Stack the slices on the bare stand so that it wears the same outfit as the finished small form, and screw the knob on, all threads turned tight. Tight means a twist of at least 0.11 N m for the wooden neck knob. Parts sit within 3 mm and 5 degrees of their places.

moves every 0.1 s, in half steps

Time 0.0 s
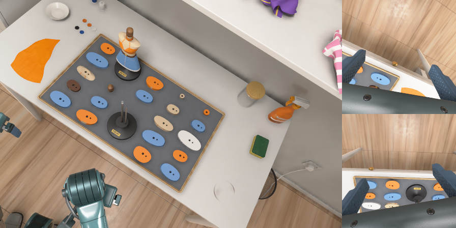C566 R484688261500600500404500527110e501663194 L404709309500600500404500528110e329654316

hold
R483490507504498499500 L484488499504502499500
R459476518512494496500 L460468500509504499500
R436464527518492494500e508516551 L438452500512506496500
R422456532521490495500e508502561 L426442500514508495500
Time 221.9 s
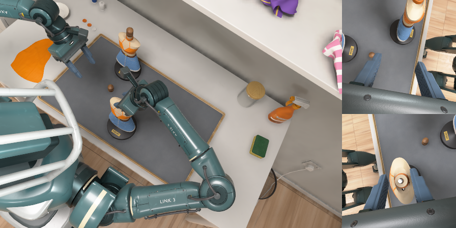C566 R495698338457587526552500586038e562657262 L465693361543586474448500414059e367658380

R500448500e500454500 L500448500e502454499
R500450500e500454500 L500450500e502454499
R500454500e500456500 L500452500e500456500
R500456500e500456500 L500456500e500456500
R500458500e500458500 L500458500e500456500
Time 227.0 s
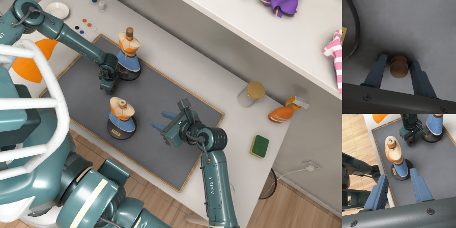C566 R526682318447571546566500575038e560654217 L481766380500600500472500404041e421665385

hold
hold
L499502498500500500495
hold
L500502500500500500495
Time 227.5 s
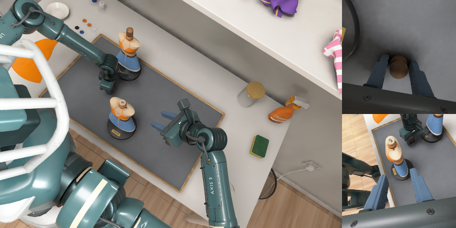C566 R525682317447571547566500575038e560654217 L481766380500600500472500404033e421665385

hold
L500502500500500500495
hold
L500502500500500500495
hold
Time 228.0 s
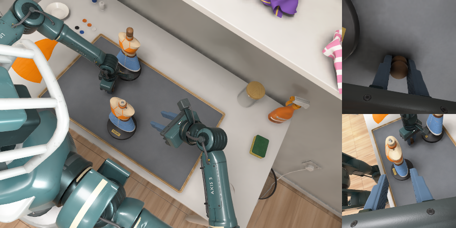C566 R525682318447571547566500575038e560654217 L481766380500600500472500404026e421665385

hold
hold
L500502500500500500495
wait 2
L500470500
L500436497
L503410490500496500500
L503404480500494500500
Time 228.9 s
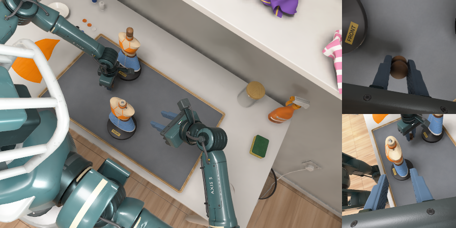C566 R525682318447571546566500575038e560654217 L482752378500600500474501403026e419658387

L506400474500492500500
L505398469498490501500e492432499
L505398466498488501500
L506398464500488500500
L504400462500488500500
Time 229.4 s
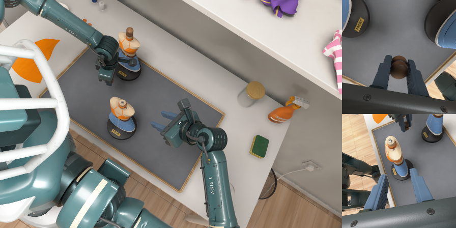C566 R526682318447571546566500575038e560654217 L483724369501600501483501401026e416640387

L505402459498486501500
L507406452498484501500
L510410443500480500500
L511420430500476500500e517444473
L511432420498474501500e526446468
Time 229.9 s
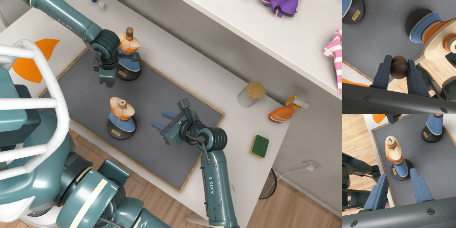C566 R525682318447571546566500575038e560654217 L485701354501600500502500400026e417626382

L512450415498472501500
L512468415500472500500
L510484426500476500500
L509494444500480500500
L505500469
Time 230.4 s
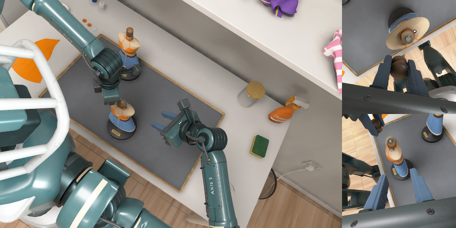C566 R526682317447571546566500575038e560654217 L487695335500600501523501403026e426617374

hold
hold
hold
hold
L528504504
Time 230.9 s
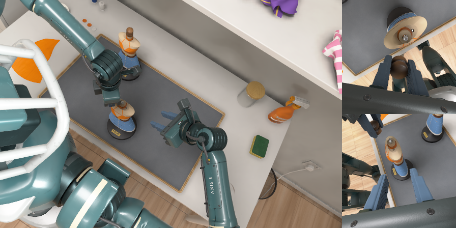C566 R525682318447571546566500575038e560654217 L488695335500600501523501403026e427617373

L551508509
L549512509
L532514506499498498500
L514510502
hold
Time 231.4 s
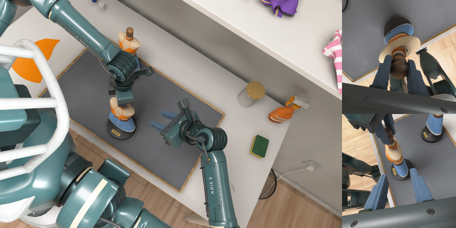C566 R525682318447571546566500575038e560654217 L497697336500600500524500403026e433621371

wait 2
L500500500
L500502500
L500506500
L500508500
L500510500
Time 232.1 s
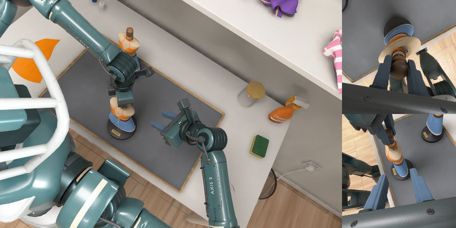C566 R526682318447571546566500575038e560654217 L497698336500600500524500403026e434621371

L500510500
L500510500
L500510500
L500500500
hold
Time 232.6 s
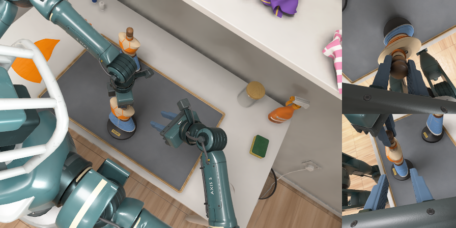C566 R525682318447571547566500575038e560654217 L497700336501600500524500403026e434622371

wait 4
L502500499
L500500497
hold
hold
L502500499500502500515
L500500500
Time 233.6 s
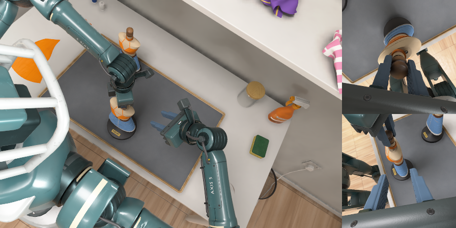C566 R525682318447571546566500575038e560654217 L497700336500600500524500403028e434622371

hold
hold
hold
hold
hold
Le500514507
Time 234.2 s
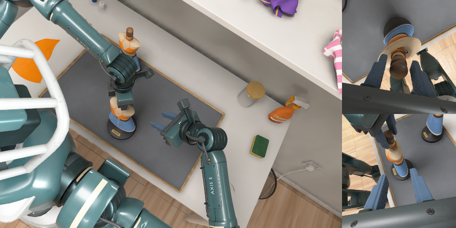C566 R526682318447571546566500575038e560654217 L497700336500600500523500403041e434622371

Le501544522
Le500566530
L500502503e501576529
Le504578522
Le505580516
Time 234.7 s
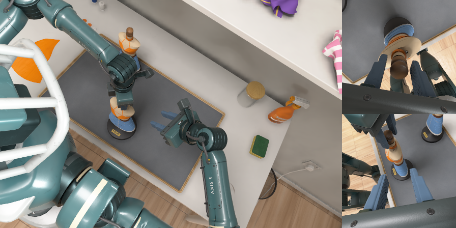C566 R526682318447571546566500575038e560654217 L497700336501600500523500403041e434638378

Le507584510
Le510584503
L500502500501500502500e510580497
Re500504500 Le511572492
hold
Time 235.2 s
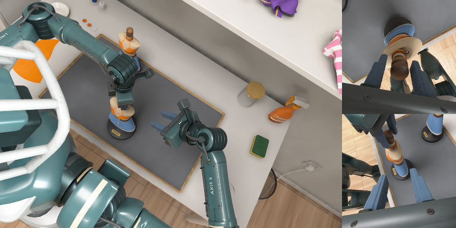C566 R526682318447571547566500575038e560655217 L497699336500600500523500403041e436660379

hold
Le502506499
hold
hold
L500498500500494500494
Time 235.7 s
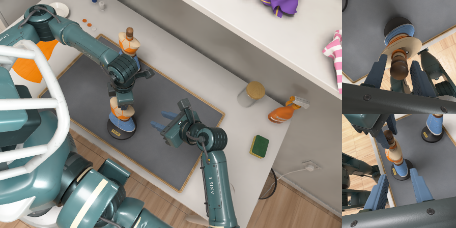C566 R526682318447571547566500575038e560654217 L497700336500600500524500403040e436661378

L497498500500482500500e494482505
Re500496500 L497498500500448500500e493450508
L500500500500414500500e494454509
L500500500500398500500
L500498500500396500500
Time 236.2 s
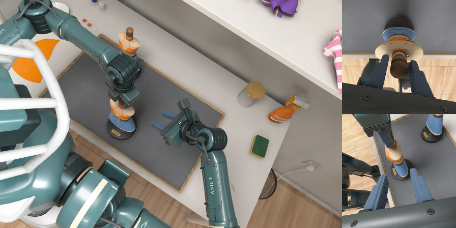C566 R526682318447571546566500575038e560654217 L497699336500600500577500437035e435654379

L500500500500396500500
L500500500500394500500
L500500500500394500500
L500500500500394500500
L500500500500394500500
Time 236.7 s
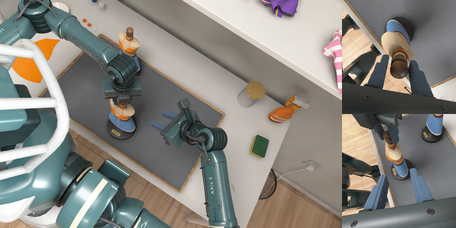C566 R526682318447571546566500575038e560654217 L497699336500600500596500528035e435653379

L500500500500402500500
L500500500500438500500
hold
hold
hold
L500500500500500500495
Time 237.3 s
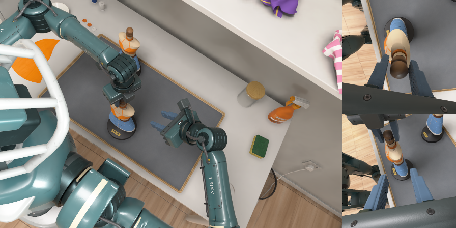C566 R526682318447571546566500575038e560654217 L497699336500600500579500561035e435653379

L502500499
hold
L502500499500500500495
hold
L501500502500500500495
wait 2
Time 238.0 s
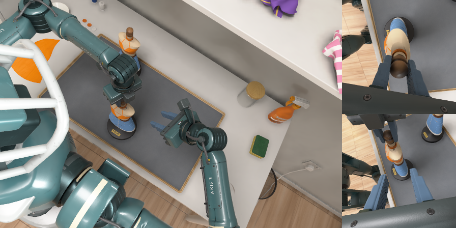C566 R525682317447571547566500575038e560654217 L497699336500600500579500561026e435653379

L501500502500524500500
L500500500500568500500
L500500500500600500500
L501500502500612500500
L501500502500612500500
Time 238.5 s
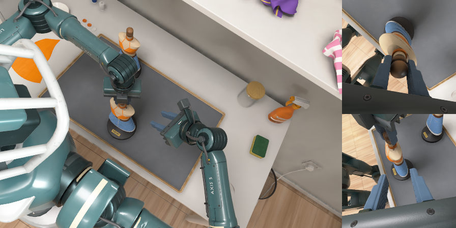C566 R525682318447571546566500575038e560654217 L497699336500600500600500492026e435653379

L501500502500612500500
L501500502500612500500
L498500501500612500500
L498500501500612500500
L498500501500612500500
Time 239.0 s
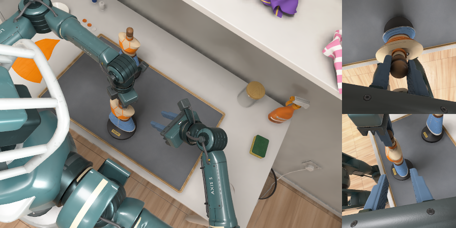C566 R526682318447571547566500575038e560654217 L497699336500600500545500411026e435654379

L500500500500612500500
L500500500500612500500
L500500500500612500500
L500500500500612500500
L500502500500612500500
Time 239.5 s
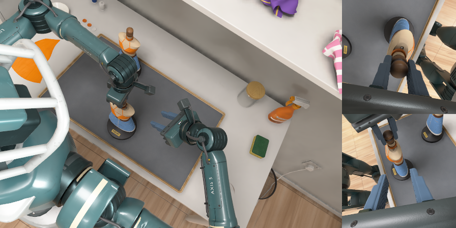C566 R526682318447571546566500575038e560654217 L497699336500600500447500415026e435654379

L500502500500612500500
L500500500500612500500
L500500500500612500500
L500500500500612500500
L500500500500612500500
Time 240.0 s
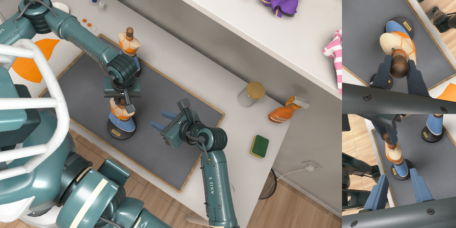C566 R526682318447571546566500575038e560654217 L497700336500600500400500502026e435654379

L500500500500612500500
L498500501500612500500
L498500501500612500500
L498500501500612500500
L498502501500612500500
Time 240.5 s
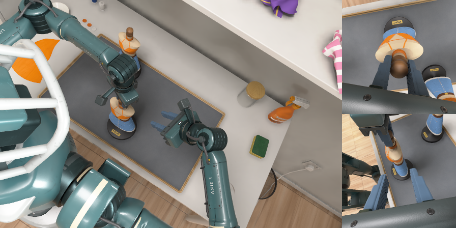C566 R526682318447571547566500575038e560654217 L497700336500600500450500587026e435654379

L498502501500612500500
L498500501500612500500
L498500501500612500500
L498500501500586500500
L498500501500542500500
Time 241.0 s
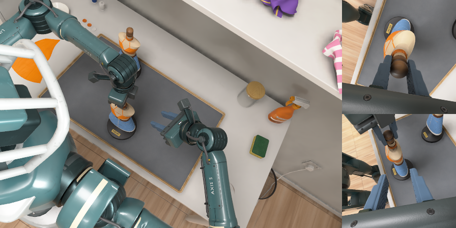C566 R526682318447571546566500575038e560654217 L497700336500600500536500593026e435654379

L498500501500512500500
hold
hold
L500500500500494500510
L500500500500480500509
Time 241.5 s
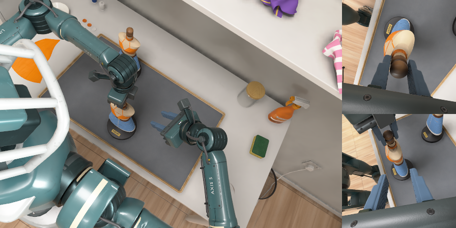C566 R526682318447571546566500575038e560654217 L497700336500600500536500593033e435654379

L500500500500446500500
L500500500500410500500
L500500500500392500500e502504499
L500500500500390500500
L500500500500390500500
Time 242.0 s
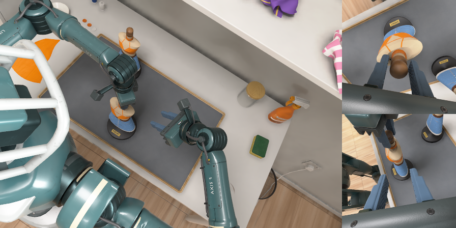C566 R526682318447571547566500575038e560654217 L497700336500600500453500588035e435655379

L500500500500388500500
L500500500500388500500
L500500500500390500500
L500500500500390500500
L500500500500390500500
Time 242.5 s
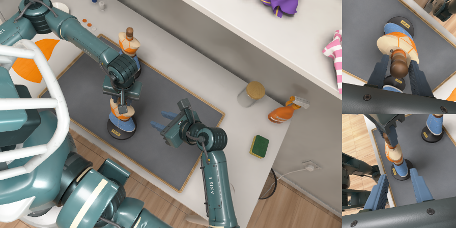C566 R526682318447571546566500575038e560654217 L497700336500600500400500506035e435654379

L500500500500390500500
L500500500500390500500
L500500500500388500500e501504502
L500500500500388500500
L502500499500390500500
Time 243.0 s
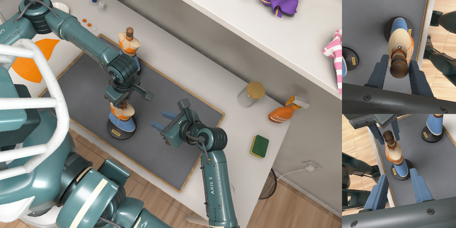C566 R526682318447571546566500575038e560654217 L497700336500600500443500418035e435654379

L500500500500390500500
L500500500500390500500
L500500500500390500500
L500500500500390500500
L500500500500388500500
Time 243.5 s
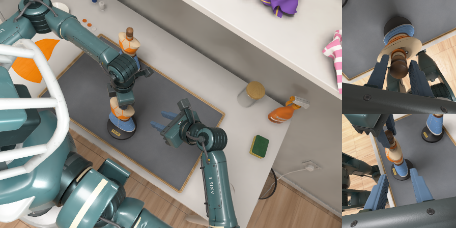C566 R526682318447571546566500575038e560654217 L497700336500600500539500408035e435654379

L500500500500388500500
L500500500500390500500
L500500500501390502500
L500500500501390502500e503506500
L500500500500390500500
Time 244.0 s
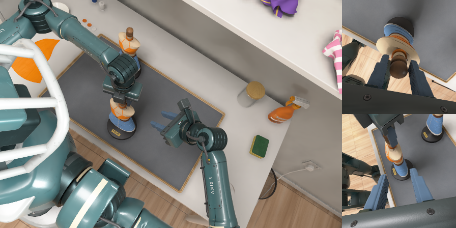C566 R526682318447571546566500575038e560654217 L497700336500600500599500485035e435653379

L500500500500388500500
L500500500500388500500
L500500500500396500500
L500500500500434500500
hold
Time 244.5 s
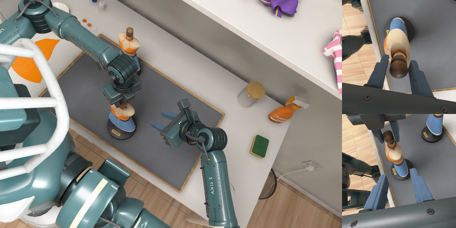C566 R526682318447571546566500575038e560654217 L497700336500600500579500561035e435653379

hold
hold
L500500500500500500495
hold
L500500500500500500495
L500500500500500500495
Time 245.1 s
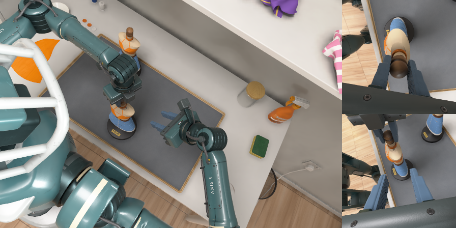C566 R526682318447571546566500575038e560654217 L497700336500600500579500561028e435653379

L500500500500500500495
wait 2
L501500502500500500495
L501500502500526500500
L500500500500568500500
L500500500500600500500
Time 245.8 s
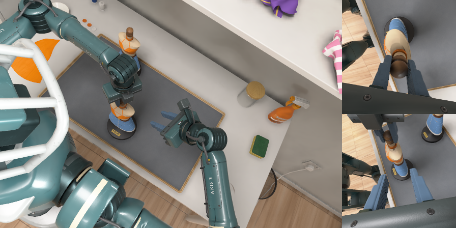C566 R525682317447571546566500575038e560654217 L497700336500600500591500542026e435654379

L500500500500610500500
L500500500500612500500
L500500500500612500500
L500500500500612500500
L500500500500612500500
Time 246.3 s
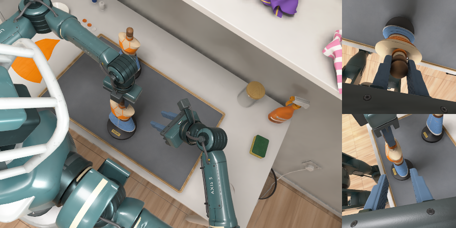C566 R526682318447571546566500575038e560654217 L497700336500600500583500445026e435654379

L498500501500612500500
L498500501500612500500
L500500500500612500500
L500500500500612500500
L500500500500612500500
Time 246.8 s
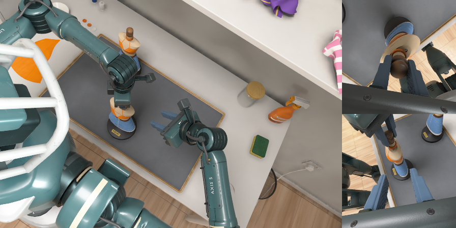C566 R526682318447571546566500575038e560654217 L497700336500600500495500400026e435654379

L500500500500612500500
L500500500500612500500
L500500500500612500500
L500500500500612500500
L500500500500612500500
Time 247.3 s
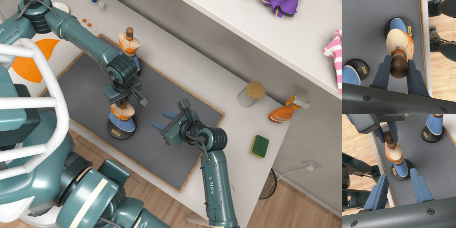C566 R526682318447571546566500575038e560654217 L497700336500600500412500452026e435654379

L500500500500612500500
L500500500500612500500
L500500500500612500500e502510499
L500500500500612500500
L500500500500612500500
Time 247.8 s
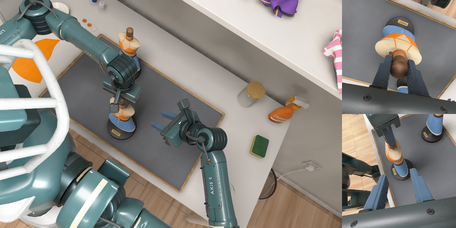C566 R526682318447571547566500575038e560654217 L497700336500600500414500551026e435655379

L500500500500612500500
L500500500500612500500
L500500500500612500500
L500500500500612500500
L500500500500612500500
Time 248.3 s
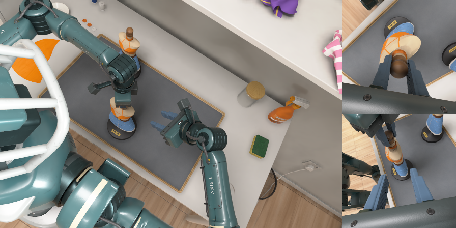C566 R526682318447571547566500575038e560654217 L497700336500600500499500600026e435655379

L500500500500588500500
L500500500500544500500
hold
hold
L500500500500494500510
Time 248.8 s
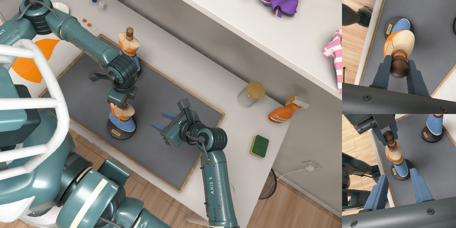C566 R526682318447571546566500575038e560654217 L497700336500600500538500592026e435655379

L500500500500482500509
L500500500500446500500
L500500500500410500500
L500500500500392500500
L500500500500390500500
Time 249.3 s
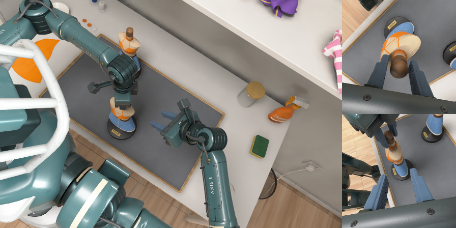C566 R526682318447571546566500575038e560654217 L497700336500600500481500598035e435655379

L500500500500390500500
L500500500500390500500
L500500500500388500500
L500500500500388500500
L500500500500390500500
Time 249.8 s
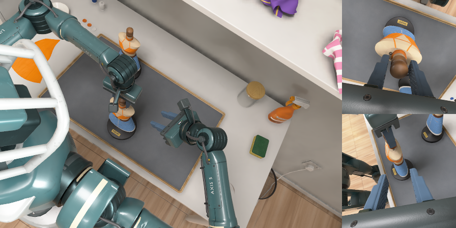C566 R526682318447571546566500575038e560654217 L497700336500600500406500535035e435654379

L500500500500390500500
L500500500500390500500e501504502
L500500500500390500500
L500500500500388500500
L500500500500388500500
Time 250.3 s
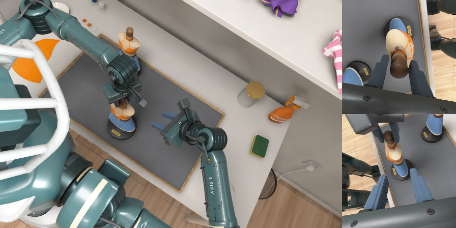C566 R526682318447571546566500575038e560654217 L497700336500600500421500439035e435654379

L500500500500390500500
L500500500500390500500
L500500500500390500500
L500500500500390500500
L500500500500390500500
